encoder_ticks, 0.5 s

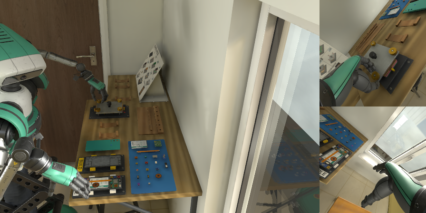R joints -4 46 60 135 71 -109 5, 322 -435 1029, 0 0 -100, 100 0 0, 96, tips 15 -12 123, 21 106 124, 4 106 125, -13 107 122, -28 104 102. L joints 58 119 -68 120 120 -34 -33, 373 447 911, 2 0 -100, -92 39 -1, 36, tips 15 -21 125, 24 -72 126, 6 -73 125, -10 -40 66, -22 -39 60. Torso joints 222. Base. Camera 507 -1190 1761, 13 87 -48, 99 -13 3
1999,2569,2732,3584,2858,806,2103,96,15,-12,123,21,106,124,4,106,125,-13,107,122,-28,104,102,2708,3399,1273,3417,3409,1665,1669,36,15,-21,125,24,-72,126,6,-73,125,-10,-40,66,-22,-39,60,222,0,0,2048

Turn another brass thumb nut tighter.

1999,2569,2732,3584,2858,806,2103,96,15,-12,123,21,106,124,4,106,125,-13,107,122,-28,104,102,2705,3398,1267,3420,3404,1674,1668,25,15,-27,125,24,-66,126,6,-68,125,-10,-40,66,-21,-39,59,222,0,0,2048
